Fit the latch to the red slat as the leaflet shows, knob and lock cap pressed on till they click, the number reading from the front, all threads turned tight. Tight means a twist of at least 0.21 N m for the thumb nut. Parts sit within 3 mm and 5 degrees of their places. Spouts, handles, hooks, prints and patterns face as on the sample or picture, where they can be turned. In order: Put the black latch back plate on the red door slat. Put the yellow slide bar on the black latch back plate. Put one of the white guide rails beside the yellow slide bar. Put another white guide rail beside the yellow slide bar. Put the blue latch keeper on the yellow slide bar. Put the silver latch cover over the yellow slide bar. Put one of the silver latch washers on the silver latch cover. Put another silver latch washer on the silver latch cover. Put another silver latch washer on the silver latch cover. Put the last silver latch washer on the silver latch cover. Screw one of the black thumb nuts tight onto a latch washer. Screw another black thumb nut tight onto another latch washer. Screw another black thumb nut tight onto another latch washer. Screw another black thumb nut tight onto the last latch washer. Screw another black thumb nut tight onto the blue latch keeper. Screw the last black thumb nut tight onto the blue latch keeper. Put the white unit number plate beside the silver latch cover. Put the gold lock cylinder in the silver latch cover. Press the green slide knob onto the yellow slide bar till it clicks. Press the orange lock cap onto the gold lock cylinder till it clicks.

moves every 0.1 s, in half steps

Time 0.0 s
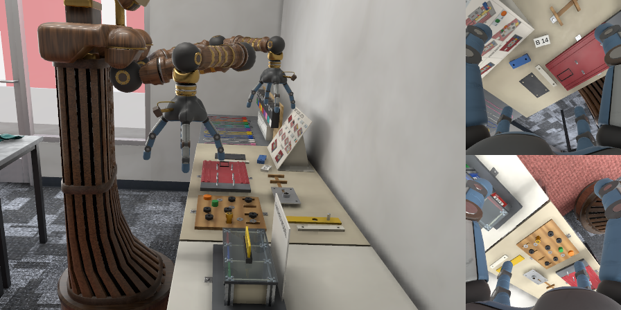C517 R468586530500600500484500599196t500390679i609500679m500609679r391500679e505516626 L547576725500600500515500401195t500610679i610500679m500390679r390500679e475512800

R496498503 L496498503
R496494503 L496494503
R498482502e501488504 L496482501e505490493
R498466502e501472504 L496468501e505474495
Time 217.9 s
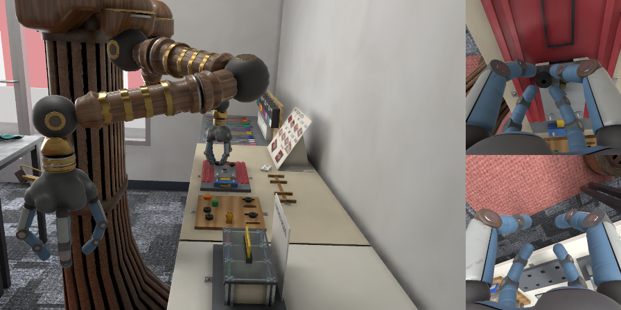C517 R419611433500600500592500538060t500460679i540500679m500540679r460500679e508522481 L486645705500600499571501570038t500529679i529500678m501471679r471500679e396585757

L498500500500408500500e503498503
L498500500500408500500e503498503
L498500500500410500500e503498503
L500498502500410500500e503496503
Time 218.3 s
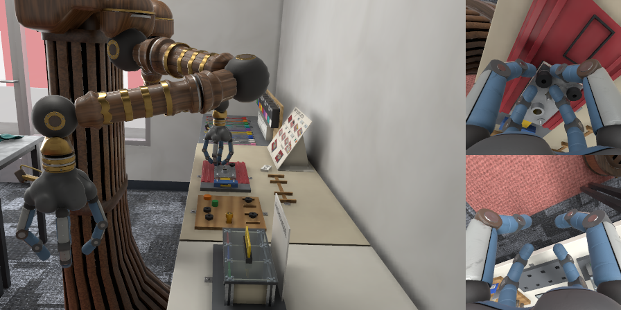C517 R419611433500600500592500538060t500460679i540500679m500540679r460500679e508522481 L486645705500600499509501600038t500529679i529500678m501471679r471500679e396585757

L498498501500434500500e502498500
L498500501500470500500
hold
hold
Lt500499500r501500500
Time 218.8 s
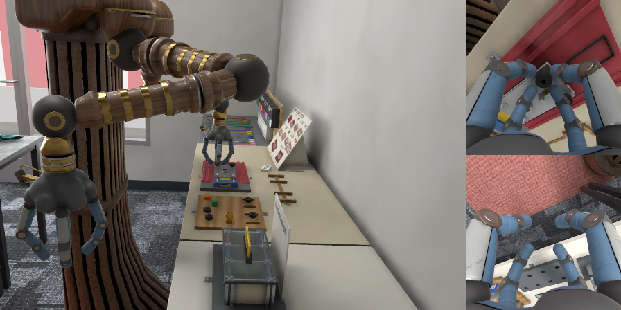C517 R419611433500600500592500538060t500460679i540500679m500540679r460500679e508522481 L486645705500600500487500599038t500529679i529500678m501471679r471500679e396585757

L498502501500504500500t500495500i496500500m499504500r505500500e509488513
L498502501500506500500t500495500e512476524
L498502501500506500500t500495500i496500500m500505500r505500500e514472524
L498500501500508500500t500495500i495500500m500505500r506500500e512478519
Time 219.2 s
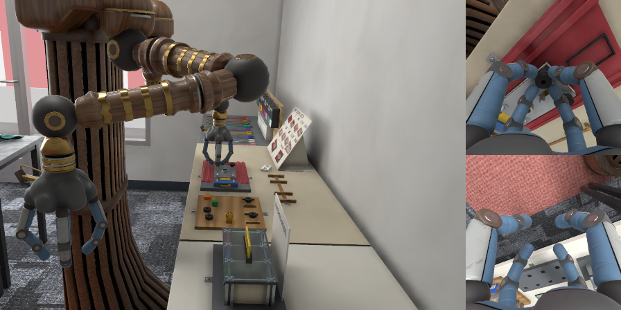C517 R419611433500600500592500538060t500460679i540500679m500540679r460500679e508522481 L486645705500600500491500600029t500524679i526500679m500475679r476500679e398581760

L498500501500522500500t500495500m500505500r506500500e507488512
L498500500498538500500t500501500i495500500m500502500r501500499
L498500500498566500500t500501499i495500500m500500499
L498500501500592500500t500494498i496500498m501505498r508499497e542428552
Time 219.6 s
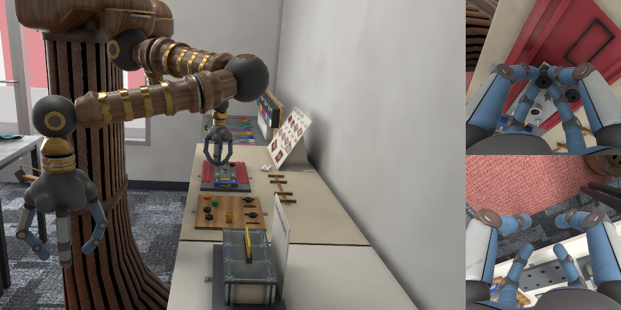C517 R419611433500600500592500538060t500460679i540500679m500540679r460500679e508522481 L486645705500600499522501598026t500523680i522499679m500477679r477501679e402574766

L498500501500604500500t500487495i490501494m500513494r516499493
L498500501498606500500t500483492i483502489m500520489r523499488
L498498501498604500500t500484491i481502488m500521488r523500487e555414543
L498498501498604500500i481502489m499521488
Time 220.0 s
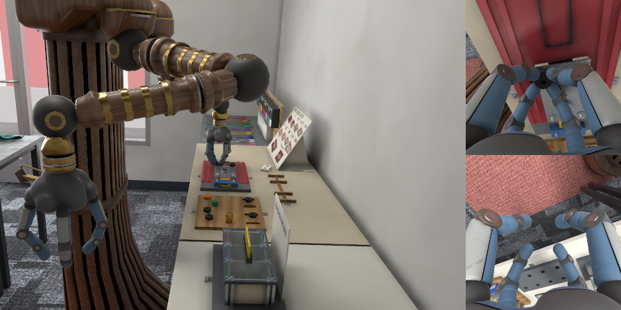C517 R419611433500600500592500538060t500460679i540500679m500540679r460500679e508522481 L486646705500600500585500553022t500520679i521499678m500479678r479500679e414555777

L496498501500606500500
L496498501500606500500e567418521
L498498501500604500500
L498498501500604500500
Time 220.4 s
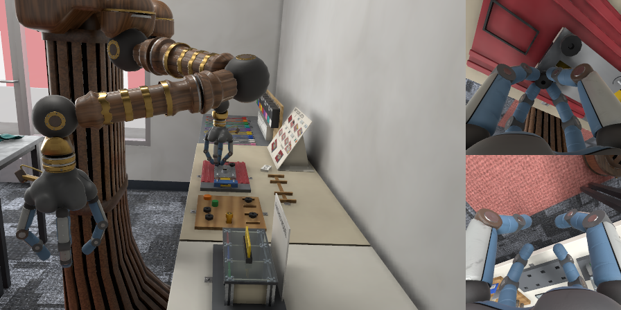C517 R419611433500600500592500538060t500460679i540500679m500540679r460500679e508522481 L486646705500600500597500475022t500521679i521499678m500479678r479500679e428537782

L498498501500604502500
L498498501500604502500
L498498501498606500500
L498498501498606500500
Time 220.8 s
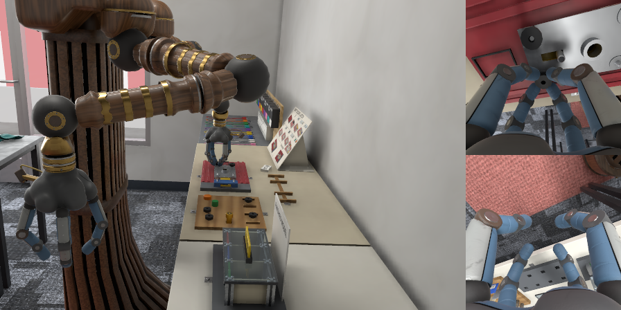C517 R419611433500600500592500538060t500460679i540500679m500540679r460500679e508522481 L486646705500600500549500413022t500520679i521499678m500479678r479500679e444519782

L498498501500604500500
L498498501500604500500
L498498501500606500500
L498498501500604500500
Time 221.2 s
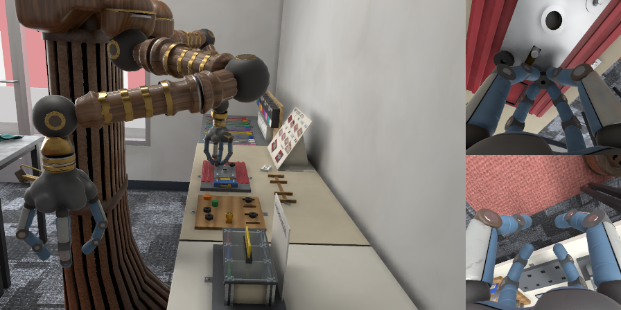C517 R419611433500600500592500538060t500460679i540500679m500540679r460500679e507522481 L486646705500600500471500404022t500521679i521499678m500479678r479500679e461503776

L498496501500598500500m498520488r522500488e569444458
L498496501500594500500e537468476
L498498501500592500500e512490493
L498498501500592500500e502498499
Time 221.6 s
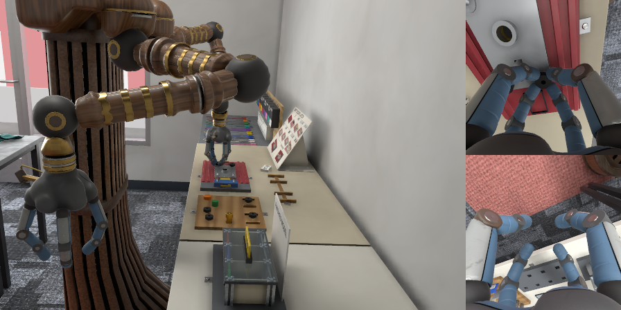C517 R419611433500600500592500539060t500460679i540500679m500540679r460500679e507522481 L486646705500600500419501442022t500521679i521499678m500479678r479500679e469496771

L498496501500592500500e503498497
L498496501500590500500e500496500
L498498501500590500500e500500500
L498496501500592500500e500498500
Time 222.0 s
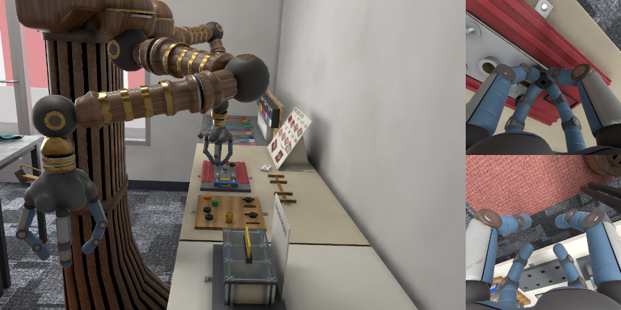C517 R419611433500600500592500538060t500460679i540500679m500540679r460500679e507522481 L486646705500600500401500516022t500520679i521499678m500479678r479500679e469496771

L498496501500592500500e503498497
L498498501500592500500i482503489m497521488r521500488e502498499
L498496501500592500500e502494499
L498496501500570500500e500498500
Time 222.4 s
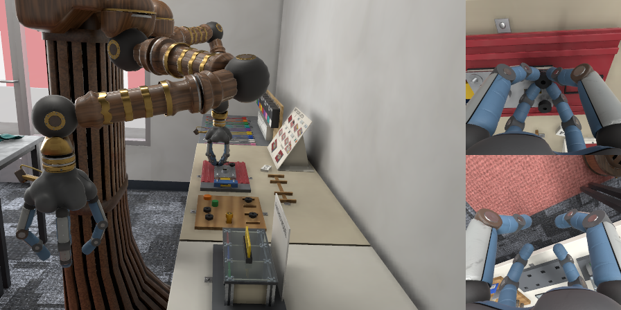C517 R419611433500600500592500538060t500460679i540500679m500540679r460500679e507522481 L486646705500600500435500576022t500520679i521499678m500479678r479500679e469496771

L498496501500534500500
hold
Lt500487493i485503492m497518491r518500491
Lt500485492i483503490m497520489r520500489
L498496501500498500500t500492496i491502495m498510495r511500495
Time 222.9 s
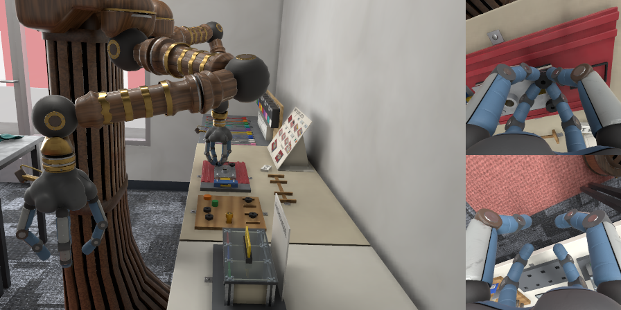C517 R419611433500600500592500538060t500460679i540500679m500540679r460500679e507522481 L486646705500600500448500585022t500520679i521499678m500479679r479500679e469496771

L498496501500496500500t500500499i499500500m500501500r501500500
L498496501500494500500t500501500i501500500m500499500r499500500
L498496501500492500500t500501500i501500500m500499500r499500500
L498498501500486500500t500502500i502500499m499499499r498500499
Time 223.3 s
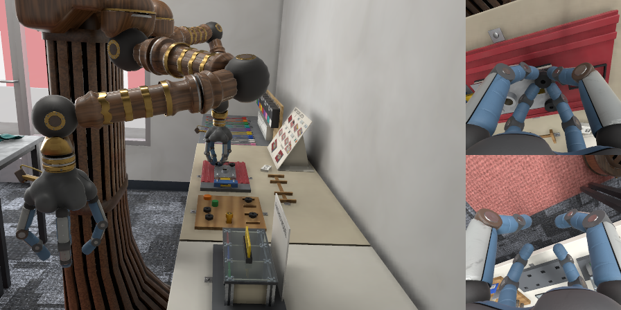C517 R419611433500600500592500538060t500460679i540500679m500540679r460500679e507522481 L486645705500600500444500583026t500522679i523499679m500477679r477500680e468496771

L498498501500472500500t500503500i502500499m499498499r498500499
L498500501500448500500t500506499i506500499m500494499r494500499
L498500500498420500500i506501501m500494500
L498500501500402500500t500503500i503501501m500496501e419570541
